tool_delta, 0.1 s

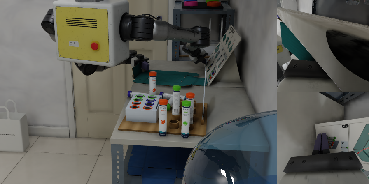R 406 625 2308, 61 64 47, 72 -69 2, 0. L 48 623 2179, 55 14 -82, 83 -1 55, 0. Base. Camera 1528, 0 34 94, 100 0 0

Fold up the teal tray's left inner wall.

R499503507500500500505 L501498496500500500500 B500500500
